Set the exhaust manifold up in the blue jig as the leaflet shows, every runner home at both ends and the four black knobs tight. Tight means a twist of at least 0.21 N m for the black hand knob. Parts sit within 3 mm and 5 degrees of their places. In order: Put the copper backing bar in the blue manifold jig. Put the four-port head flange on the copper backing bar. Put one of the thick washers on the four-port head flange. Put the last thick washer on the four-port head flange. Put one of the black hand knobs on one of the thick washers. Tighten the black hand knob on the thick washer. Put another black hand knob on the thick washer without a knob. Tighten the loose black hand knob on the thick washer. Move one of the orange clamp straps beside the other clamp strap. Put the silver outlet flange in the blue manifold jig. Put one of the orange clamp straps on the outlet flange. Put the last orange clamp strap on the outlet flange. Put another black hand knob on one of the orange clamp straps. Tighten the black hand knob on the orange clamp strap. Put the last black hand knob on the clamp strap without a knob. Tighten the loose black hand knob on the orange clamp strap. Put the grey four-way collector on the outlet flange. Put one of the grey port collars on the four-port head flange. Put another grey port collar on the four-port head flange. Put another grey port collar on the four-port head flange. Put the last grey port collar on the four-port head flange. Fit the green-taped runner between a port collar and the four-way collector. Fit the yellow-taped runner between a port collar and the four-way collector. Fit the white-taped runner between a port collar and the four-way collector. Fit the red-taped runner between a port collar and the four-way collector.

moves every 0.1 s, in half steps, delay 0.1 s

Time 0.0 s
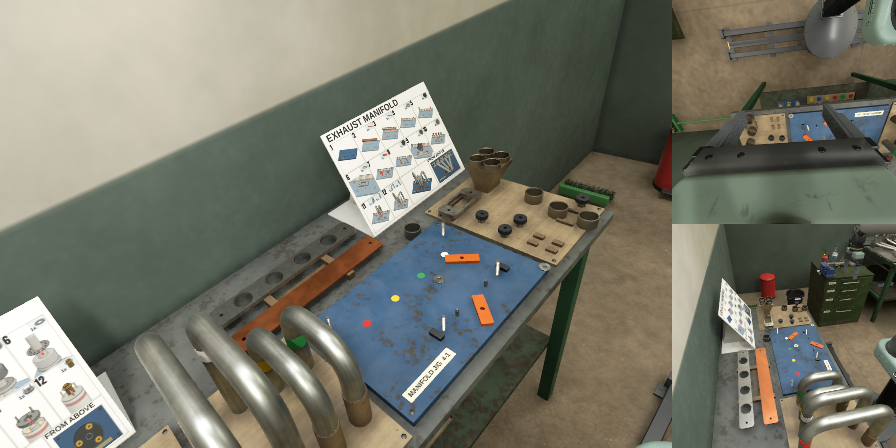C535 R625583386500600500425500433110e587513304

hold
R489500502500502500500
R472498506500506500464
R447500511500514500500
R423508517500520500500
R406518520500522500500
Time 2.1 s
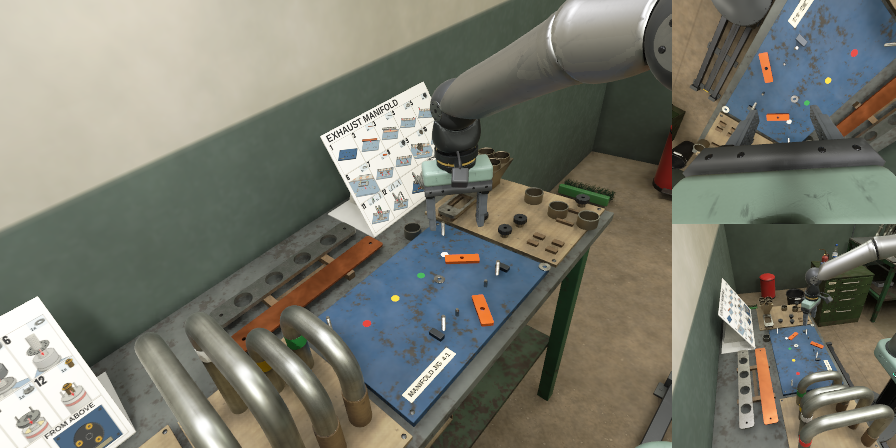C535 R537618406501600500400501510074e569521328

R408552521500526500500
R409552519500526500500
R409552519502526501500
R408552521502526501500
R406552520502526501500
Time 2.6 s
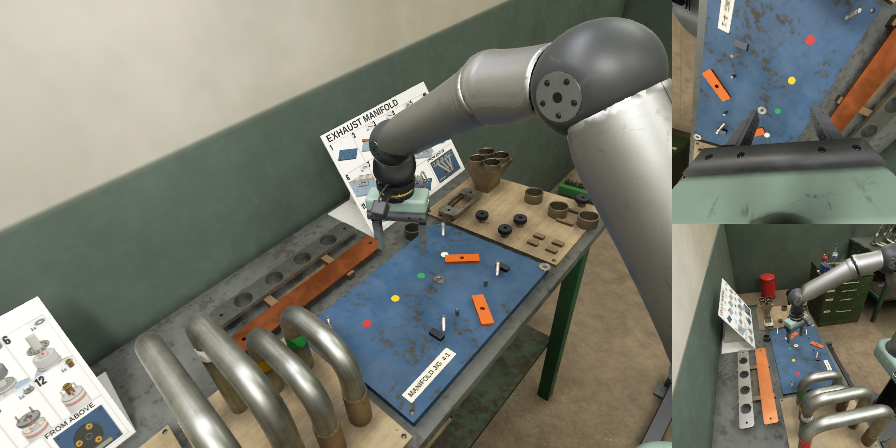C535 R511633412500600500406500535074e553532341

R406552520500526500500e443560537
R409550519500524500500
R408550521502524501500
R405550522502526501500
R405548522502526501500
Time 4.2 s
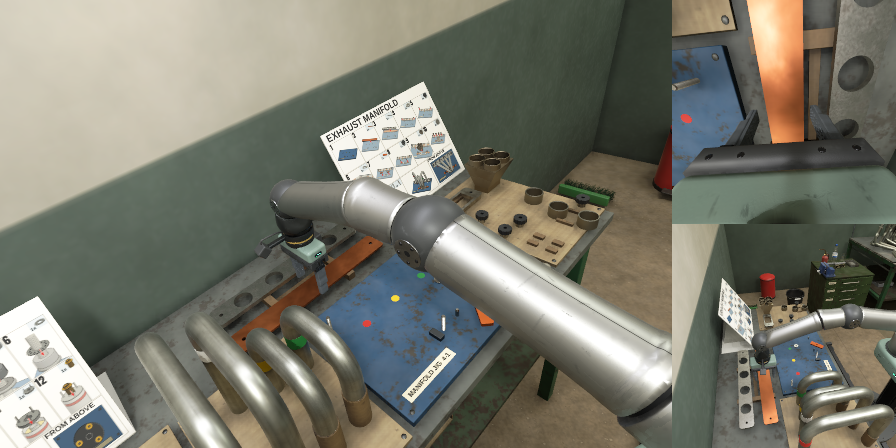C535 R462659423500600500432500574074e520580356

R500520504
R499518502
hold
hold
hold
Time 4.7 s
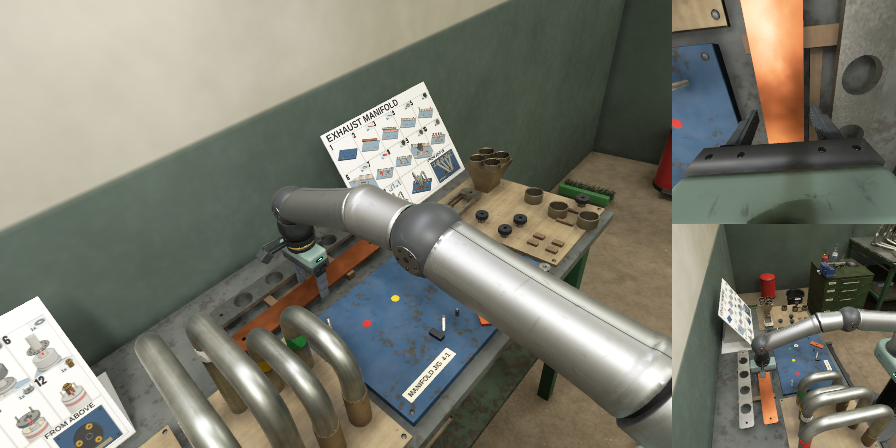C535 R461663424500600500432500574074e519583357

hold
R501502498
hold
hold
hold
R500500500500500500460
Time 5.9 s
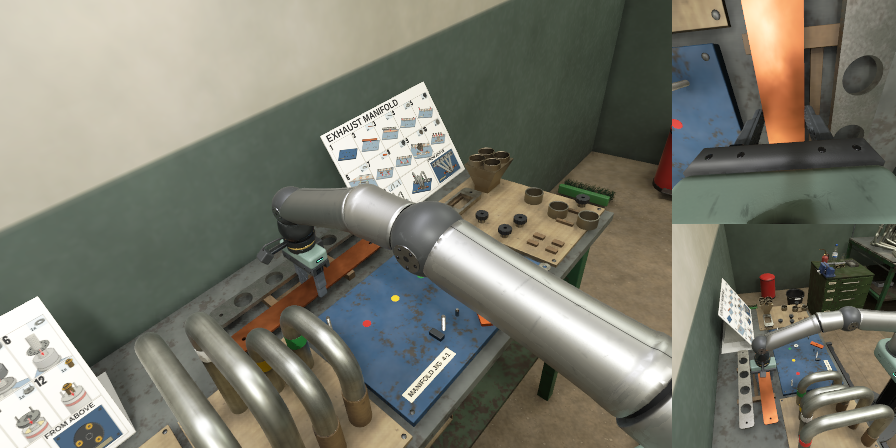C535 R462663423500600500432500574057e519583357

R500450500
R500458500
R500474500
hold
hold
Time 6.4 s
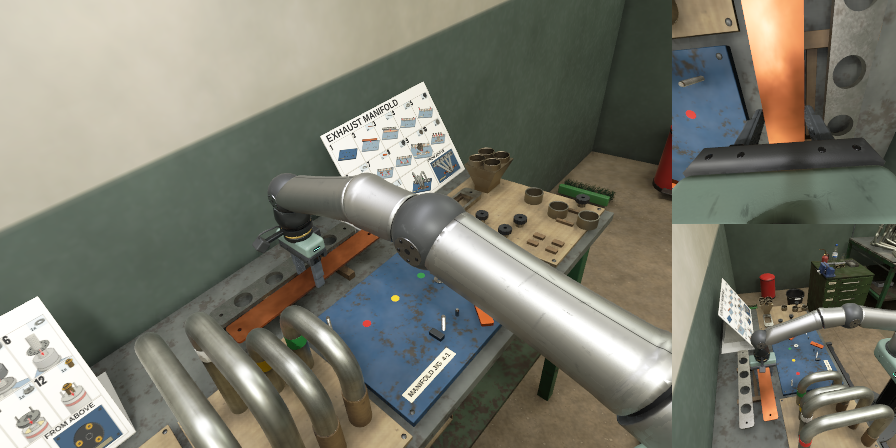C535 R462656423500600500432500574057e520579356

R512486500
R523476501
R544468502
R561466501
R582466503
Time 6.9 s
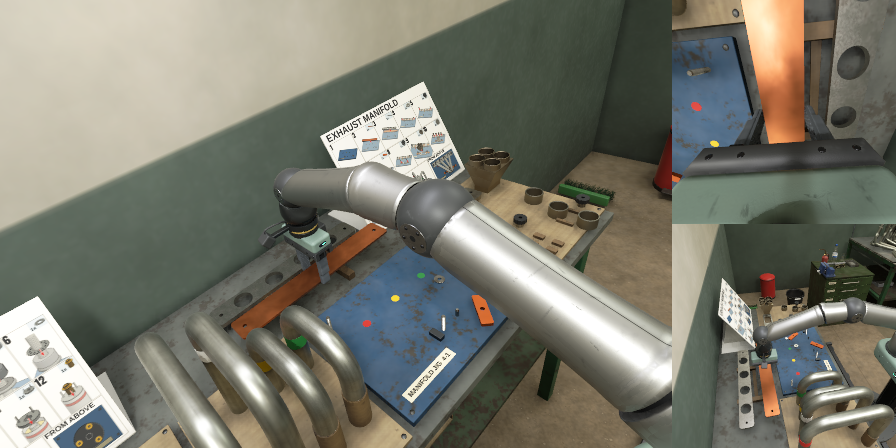C535 R467653424500600500432500573057e523572355

R593470503
R600476503
R600482503
R594492502
R584500502
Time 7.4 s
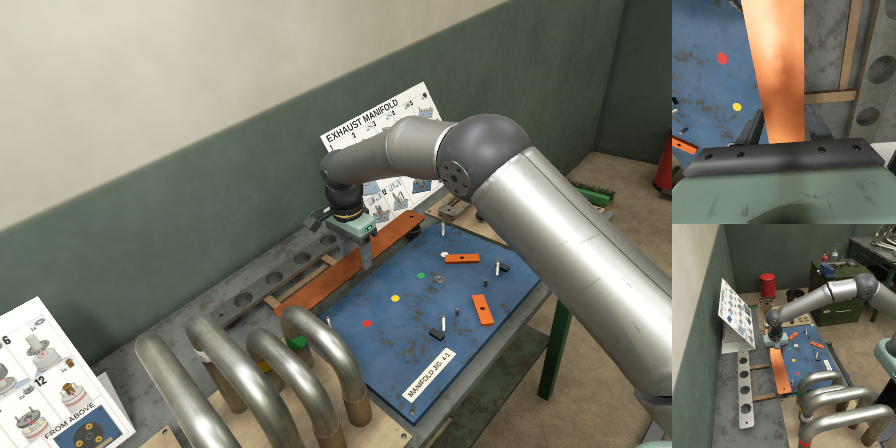C535 R492648424500600500432500573057e536553353

R567506500
R547510502
R523514501
R509512501
R501504498
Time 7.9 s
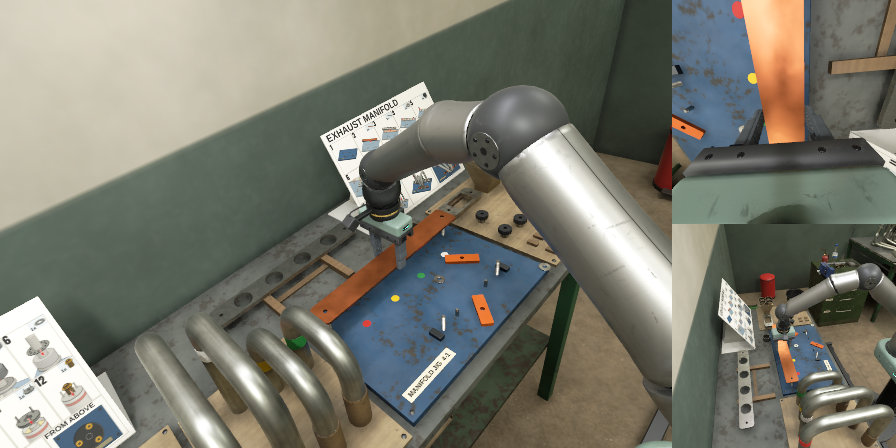C535 R508652425500600500432500573057e543549354

hold
hold
hold
R500494500
R499496497
R499502497
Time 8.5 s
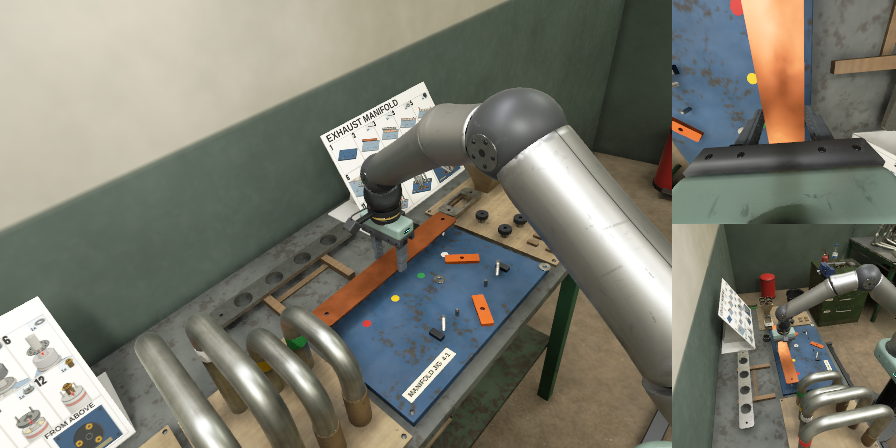C535 R508653425500600500432500574057e543549354

R501504498
R500502500
hold
R500492500
hold
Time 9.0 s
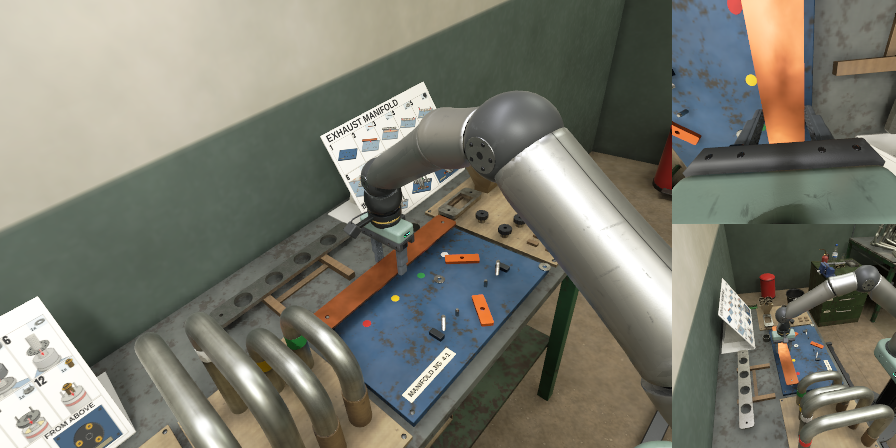C535 R508655425500600500432500573057e542550355

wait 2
R501508498
R501524498
R500532500
R500526500
R501516498
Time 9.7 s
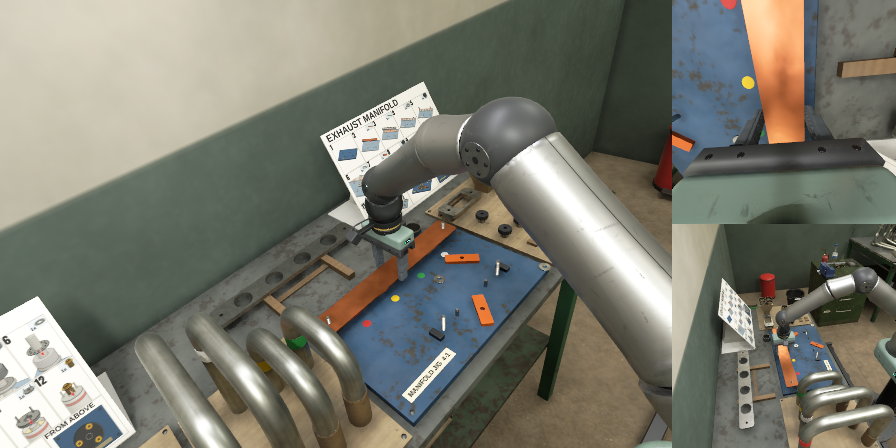C535 R508661425500600500432500573057e542552356

R501506498
hold
R500494500
hold
hold
R501500498500500500514
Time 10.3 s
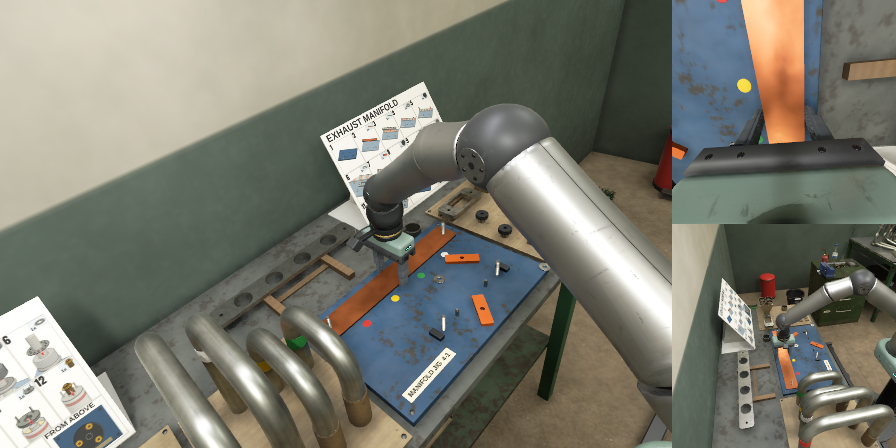C535 R508664425500600500432500573057e541554357

R501500498500500500511
R501502498
hold
R500500500
R500486500
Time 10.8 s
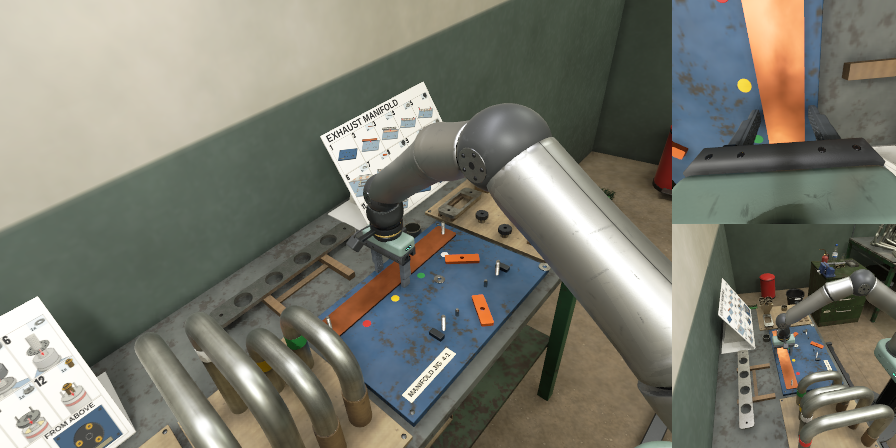C535 R508664425500600500432500574068e541554357

R494472501502500501460
R470466509506500506460
R439470520510500511461
R418474528513500513500e487512499
R410478532516500515500
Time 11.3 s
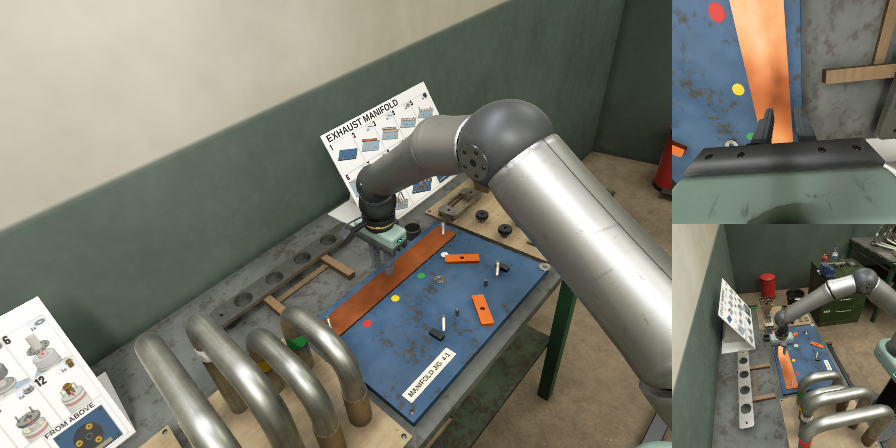C535 R501657427496600504432494573026e540553356

R407480533518500516500
R406484532516500515500
R404486533516500515500
R404490533518500516500
R404492533518500516500
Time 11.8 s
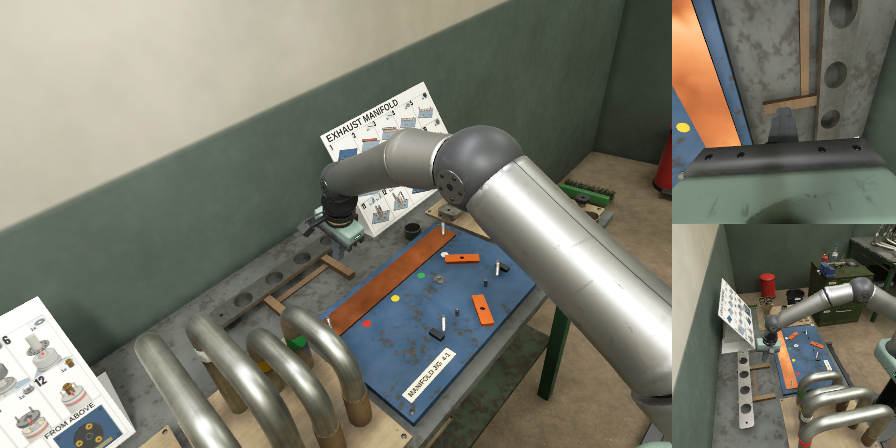C535 R475652436482596519435474571000e533560356

R404496533518500516500
R406500534518500516500
R407504533516500515500
R413510532516500515500
R422516528515500514500
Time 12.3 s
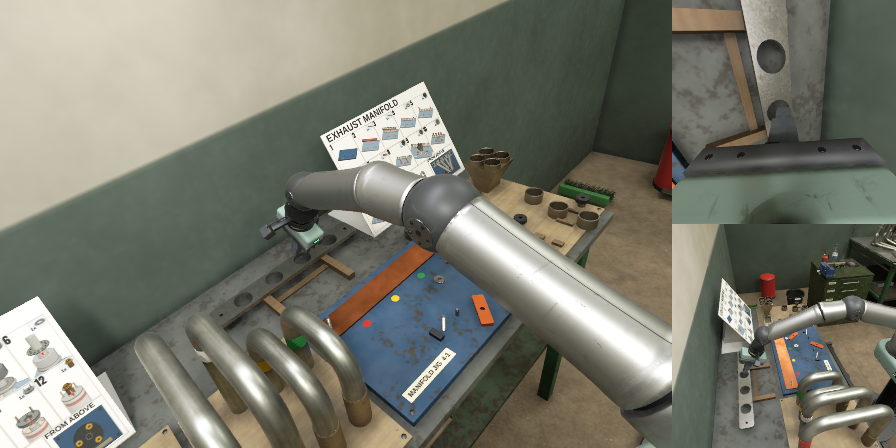C535 R449651445468589534440454565000e523576357

R448520518511500509500
R475522510507500504500
R491512506
hold
hold
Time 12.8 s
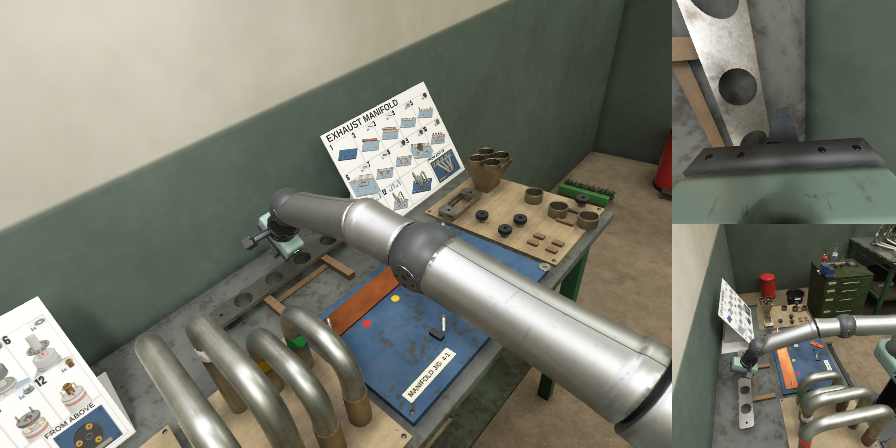C535 R437656450462583541443444561000e518593358

hold
R500512500
R500524500499500502500
R503528499
R507522497
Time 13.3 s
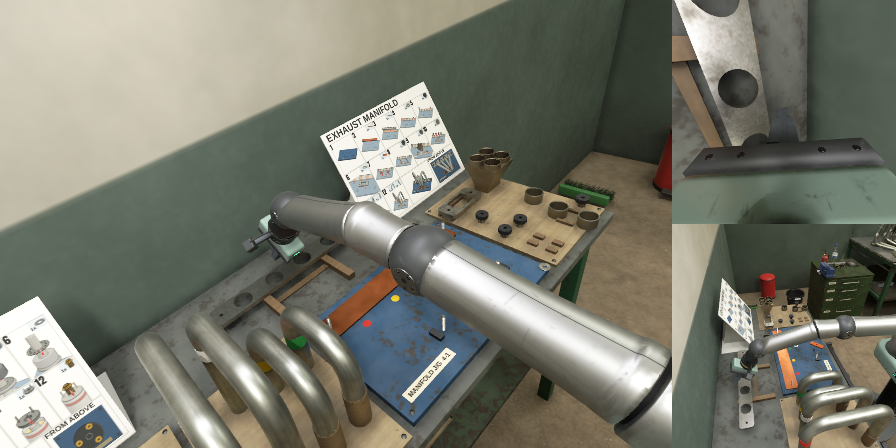C535 R437658450462583541444444561000e518594359

R509510489499500497500
R513504484496500495500
R516500482491500492500
R522504476486500489500
R526504474485500486500
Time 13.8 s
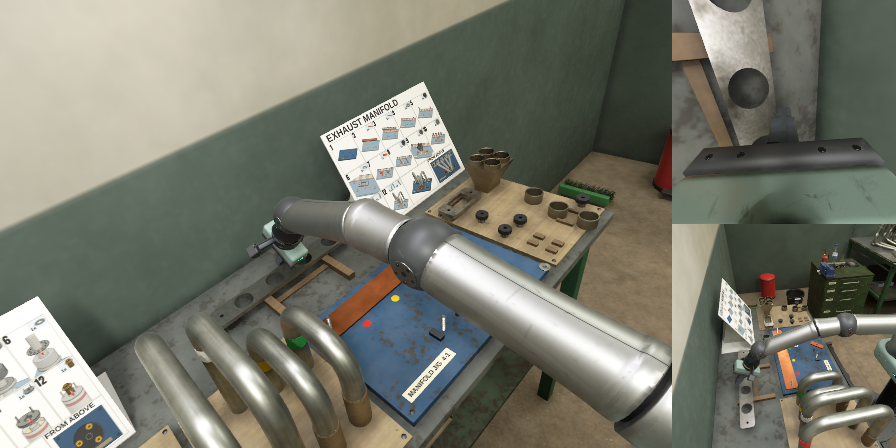C535 R439661447464585538442448563000e518590358

R527506472485500486500
R526506471485500486500
R526506471485500486500
R526506471485500486500
R526506471485500486500
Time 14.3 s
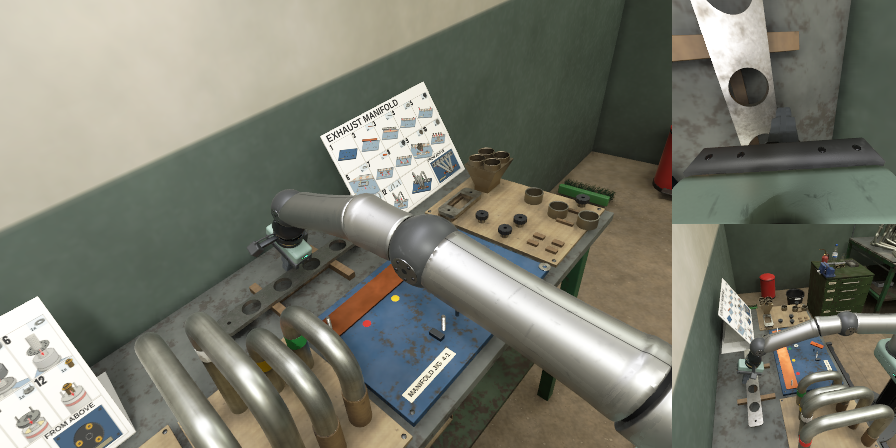C535 R445661441475593527437463568000e518589358

R526506471484500485500
R525506473485500486500
R522506476486500489500
R519504479489500491500
R511504486493500493500
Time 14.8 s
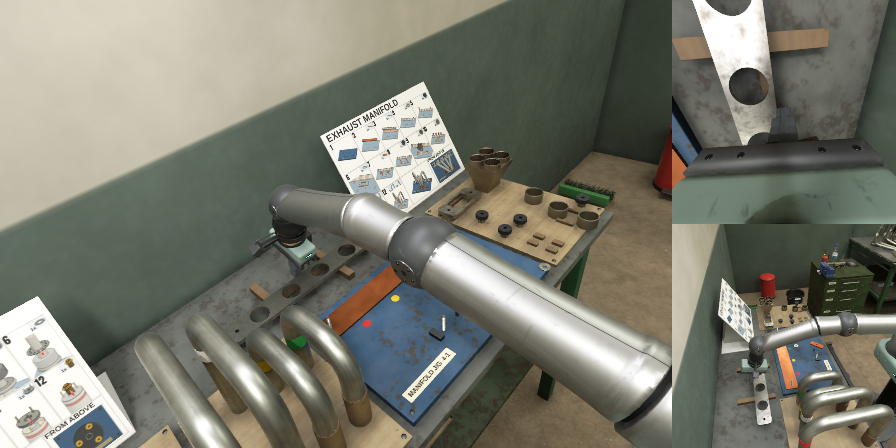C535 R451662435485598516434478572000e518590358

hold
hold
hold
R502488497
R505474496498500499540
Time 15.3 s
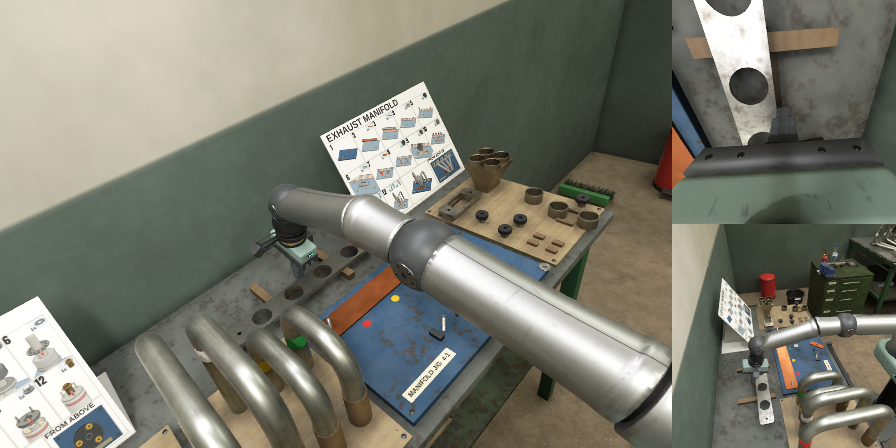C535 R452662433488598513433482572000e518591358

R509464489495500497540
R516468482491500492540
R526484471485500486540
R532498466484500485534
R524512475488500490500
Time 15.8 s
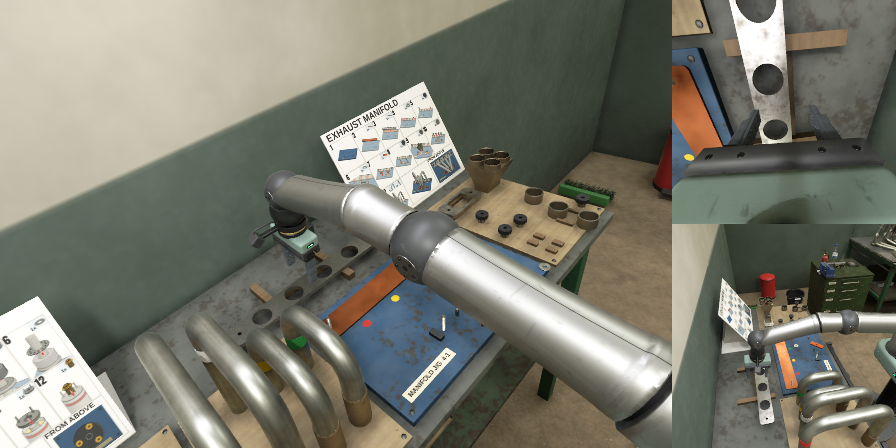C535 R457655428495600505432493573074e519587358

R511516486493500493500
hold
R501506498
hold
hold
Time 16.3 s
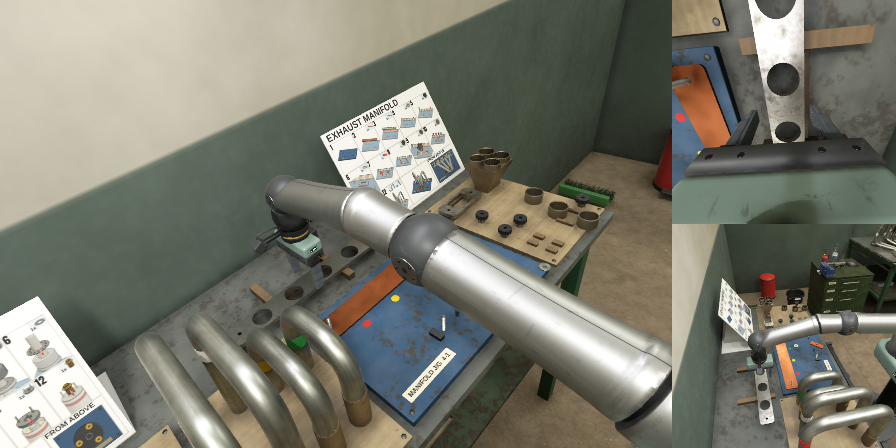C535 R459658425500600500432500573074e518588358

R498512503
R498522503
R498528503
R499522502
hold
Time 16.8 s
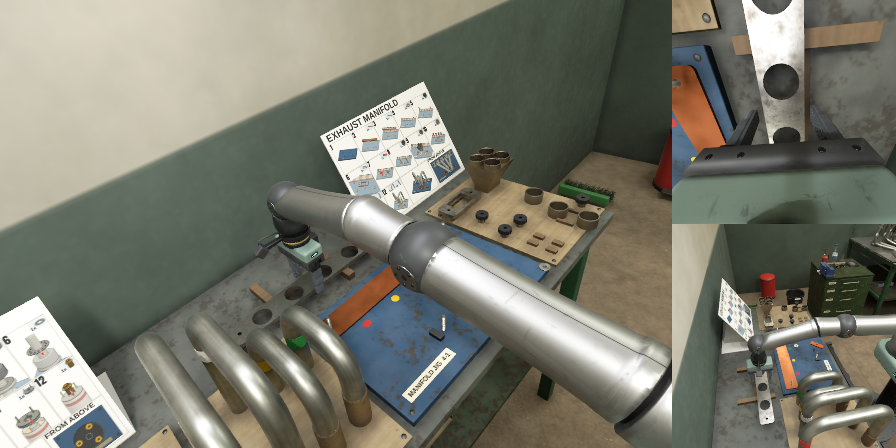C535 R459662426500600500432500573074e518592358

hold
R500500500500500500460
R500502500500500500460
R500502500500500500460
R500502500500500500490
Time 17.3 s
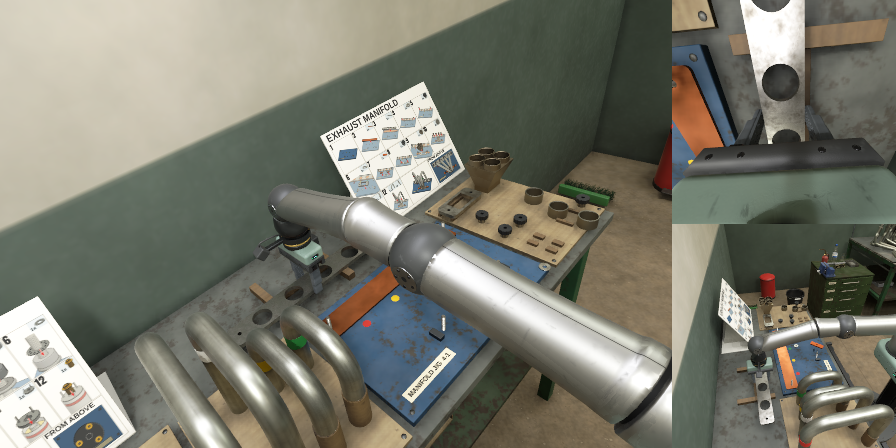C535 R459663426500600500432500573057e518593358

R500498500500500500490
R500484500500500500490
R500468500
R500454500
R500450500
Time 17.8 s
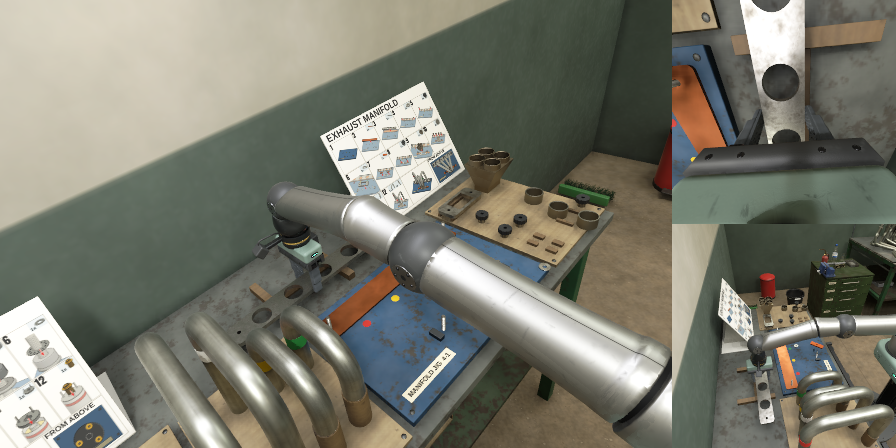C535 R459661426500600500432500573057e518592358

R500458500
hold
hold
hold
R512484500
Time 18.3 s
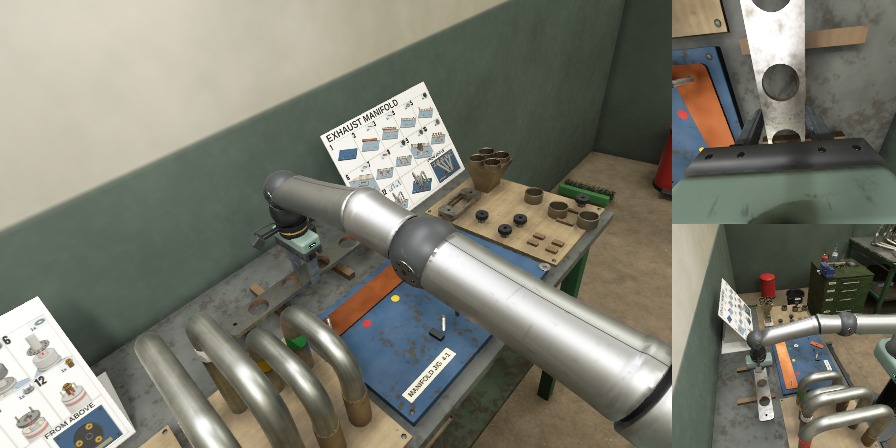C535 R459656426500600500432500573057e518589358

R527474499
R549466498
R566464498
R585464498
R598466497
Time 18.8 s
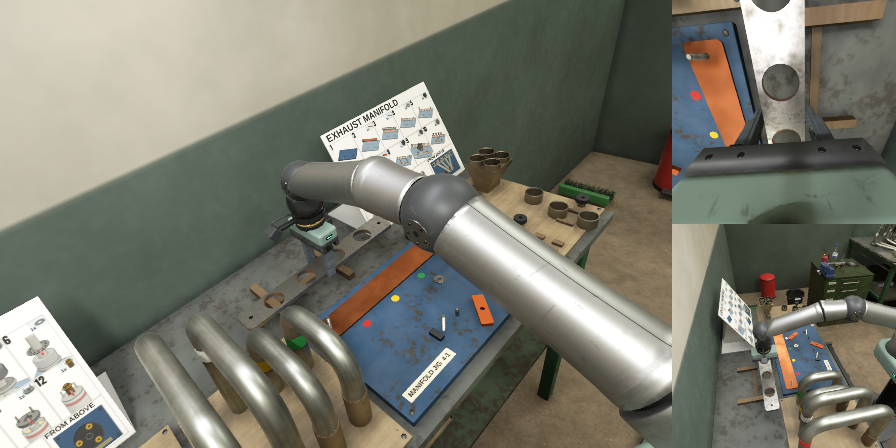C535 R471651426500600500432500573057e523573356

R605470496e558416495
R605478496
R600488496
R590496497
R570504498
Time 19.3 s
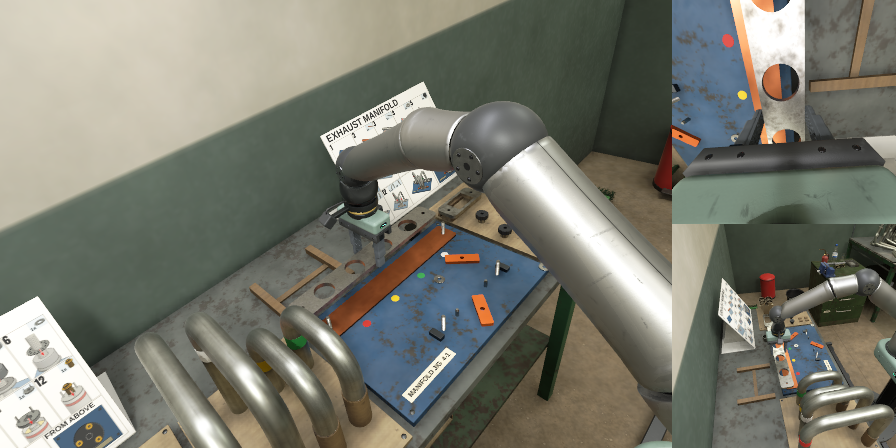C535 R499648425500600500432499573057e538552354

R552508498
R525510497
R508508498
R500504500
hold
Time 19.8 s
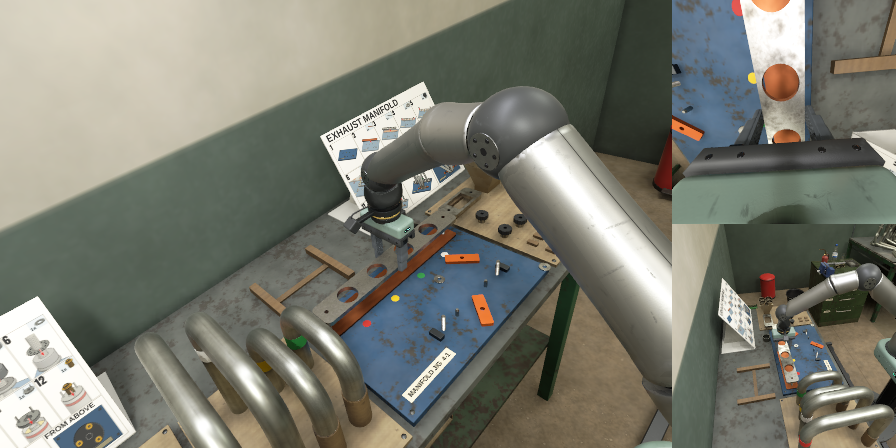C535 R508653425500600500432500573057e543549354

hold
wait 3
R499490497
R499492497
R499498497
R501502498
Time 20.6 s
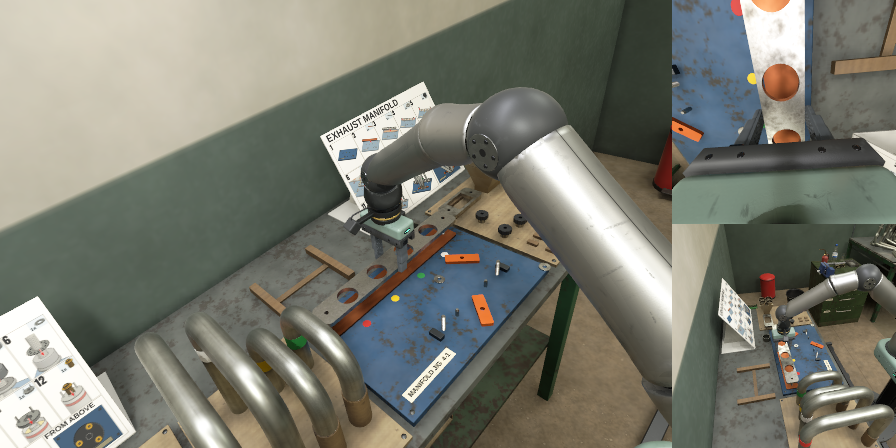C535 R508653425500600500432500573057e543549354

R501500498
hold
hold
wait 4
R501488498
hold
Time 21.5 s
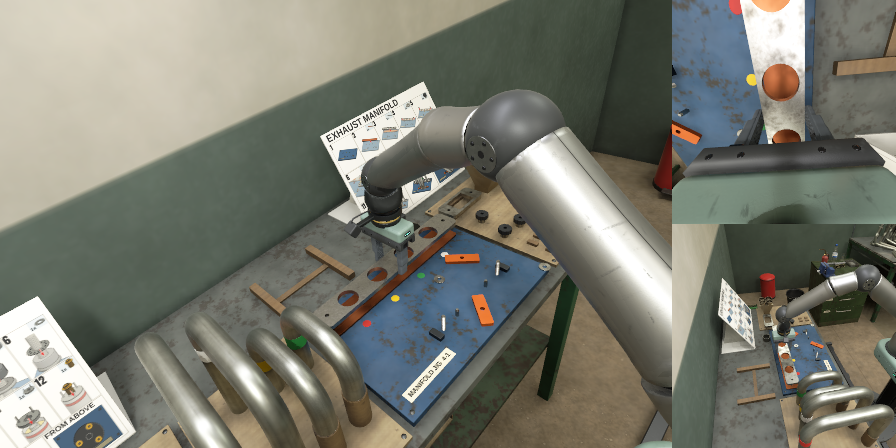C535 R508655424500600500432500573057e543550355

hold
hold
R500504500
R500518500
R500524500
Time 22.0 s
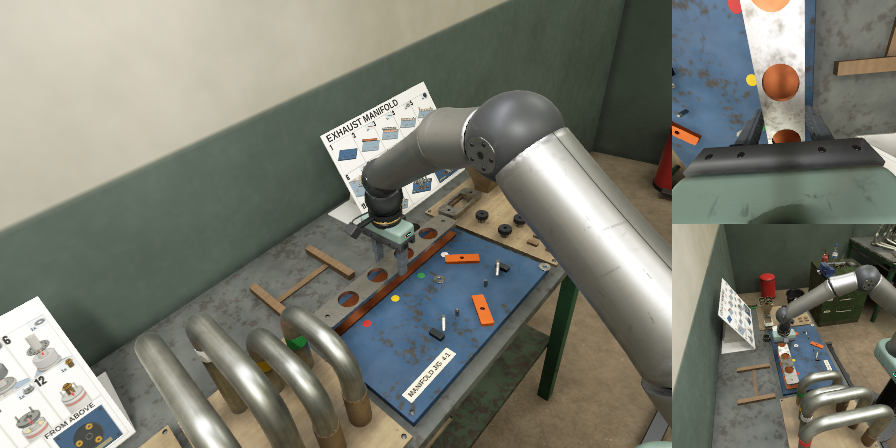C535 R508656424500600500432500573057e543550355

R501520498
R501512498
R501504498
hold
hold
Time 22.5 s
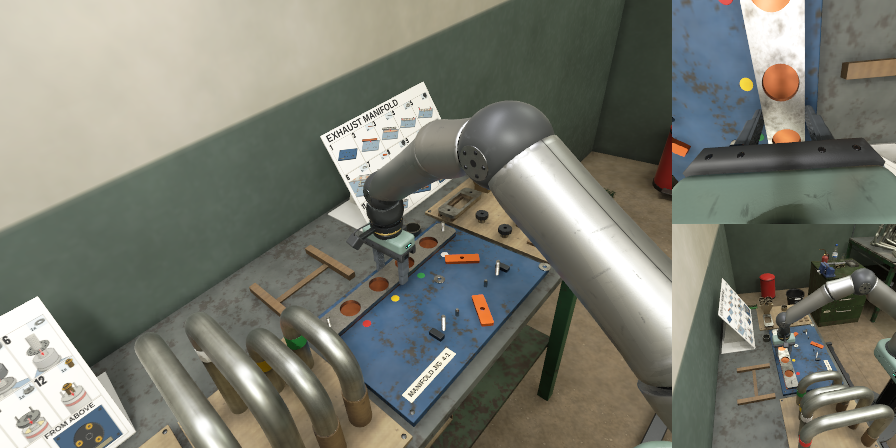C535 R508662424500600500432500573057e541553357

R500500500500500500514
R500500500500500500511
hold
hold
R501494498
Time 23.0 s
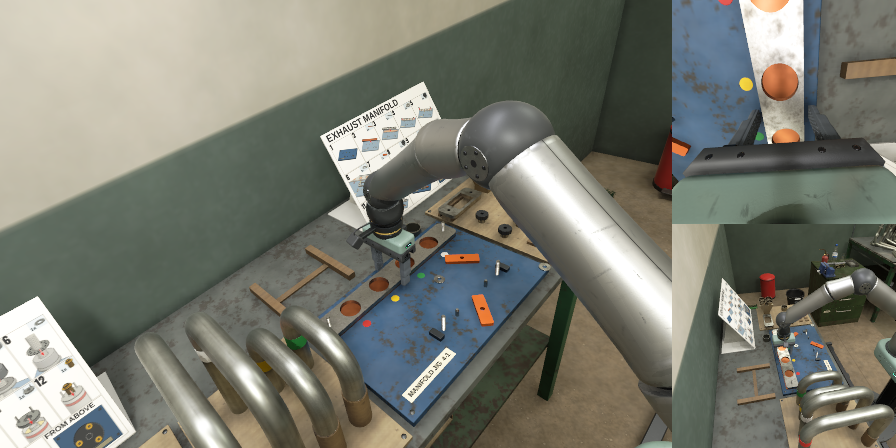C535 R508662425500600500432500573068e541553357

R501480498
R512468496500500500469
R535466490
R562472485
R581486481
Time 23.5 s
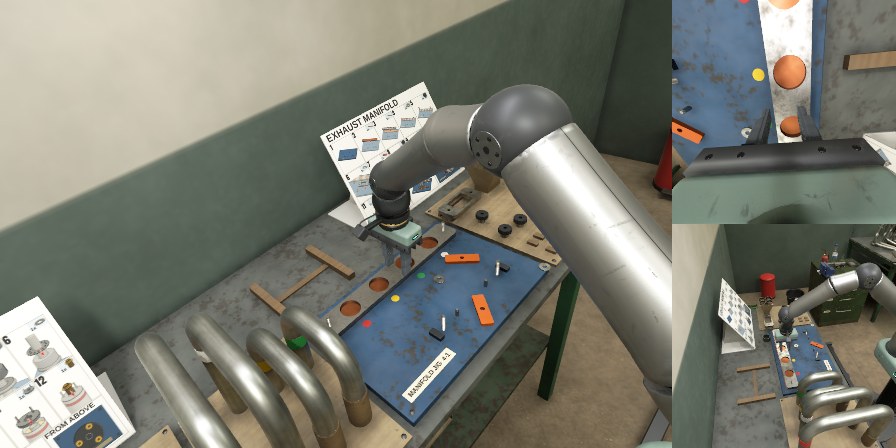C535 R513656423500600500432500573037e544548354

R586502482
R579514482
R558522485
R532524492
R511518498
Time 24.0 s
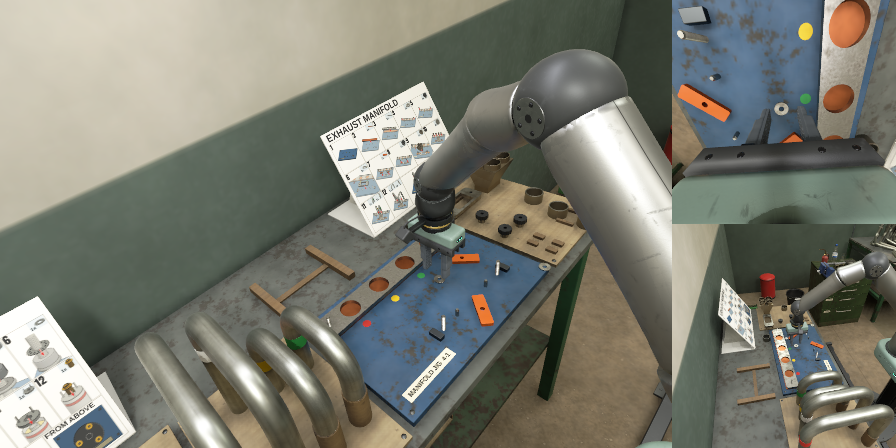C535 R533658418499600500432499573037e554541352

R503508499
hold
R500500500
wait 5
R499510502
R499520502
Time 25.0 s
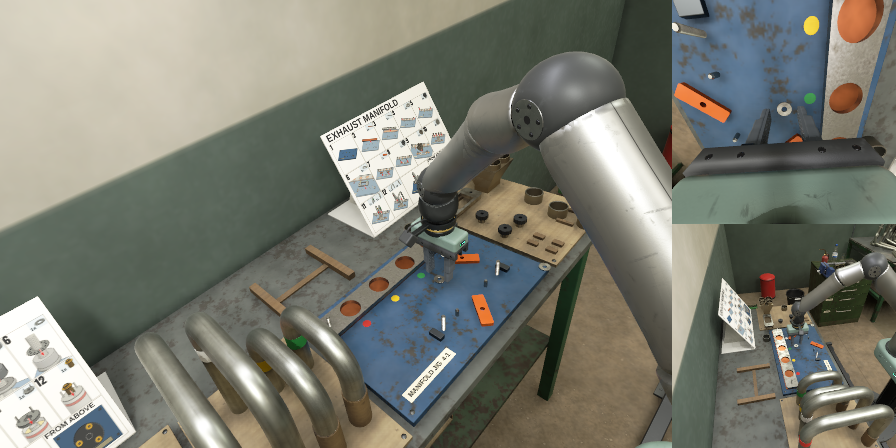C535 R534660418500600500432500573037e554542353

R499520502
R500516500
R500510500
hold
hold
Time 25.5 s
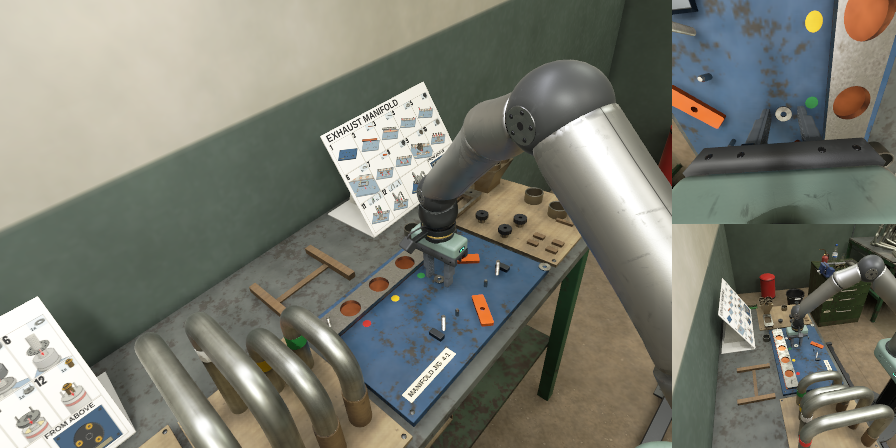C535 R533664418500600500432500573037e553544355

R500502500500500500462
hold
R499502502500500500506
hold
R500500500
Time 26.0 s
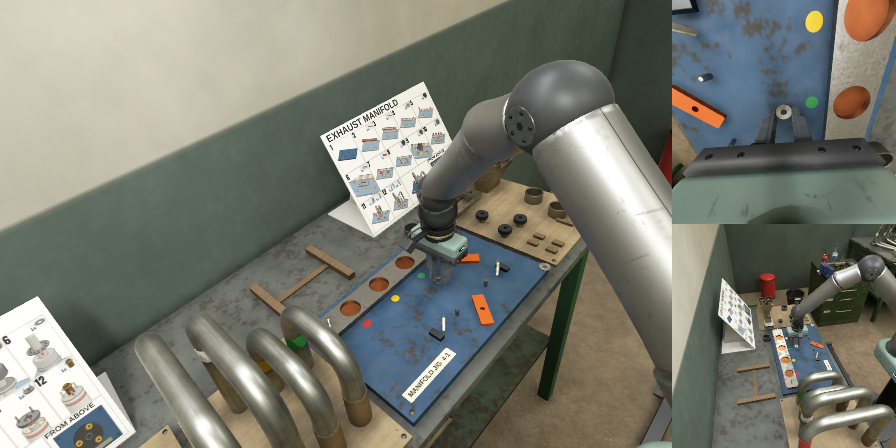C535 R533664418500600500432500573029e553544355

hold
hold
R498500499
R496500495502500501500
hold
hold
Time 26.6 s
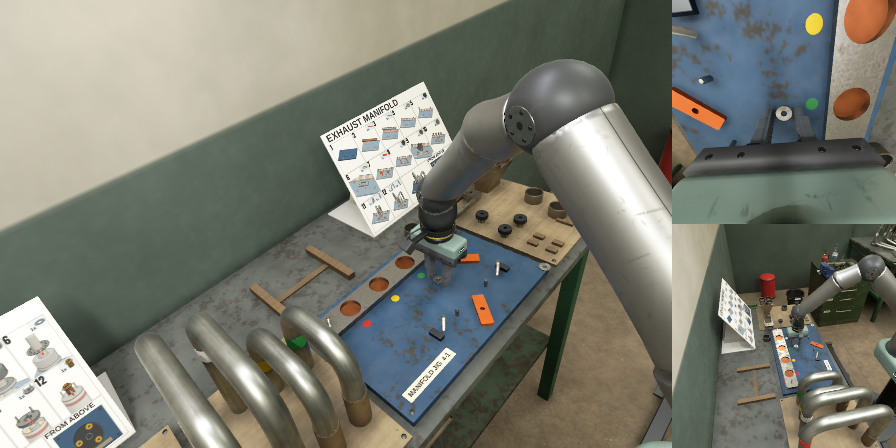C535 R533664418500600500432500573029e553544354

hold
R500500500500500500471
hold
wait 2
R500498500
R500488500
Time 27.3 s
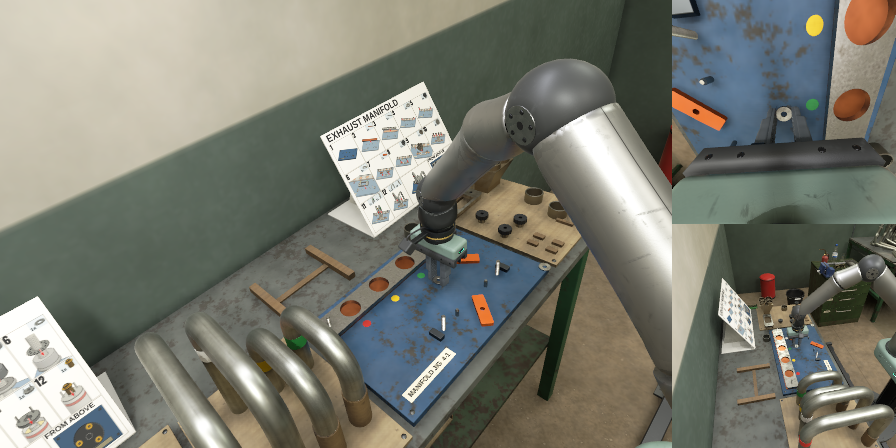C535 R533664418500600500432500573021e553543354

R500478500
R500474500
R500478500
R500486500
hold
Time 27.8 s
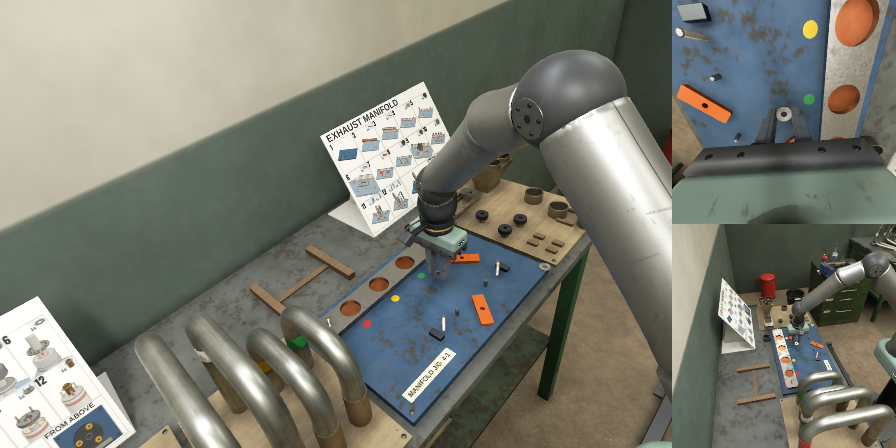C535 R533658418500600501432499573021e554541352

hold
hold
R486494496500502500500
R470486488500504500500
R446478477500506500500
R426474467500510500500
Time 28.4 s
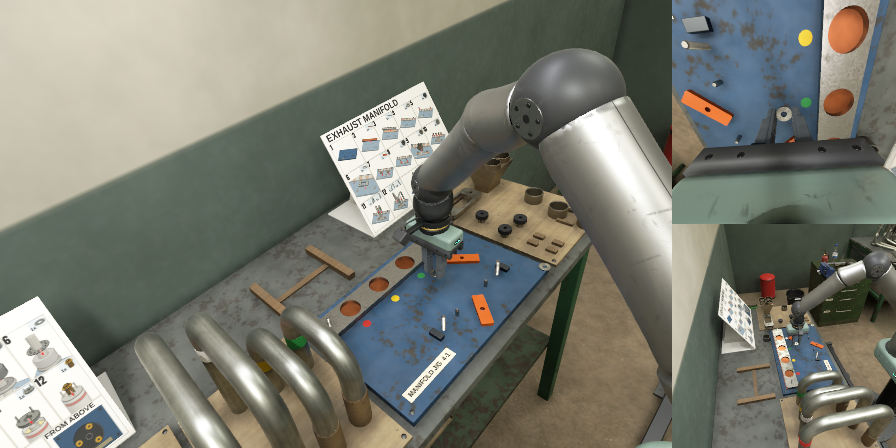C535 R530657416500600500433499574021e552540350

R412472462500510500500
R409476460498510499500
R406480458498512499500
R406484458500512500500
R406488458500512500500
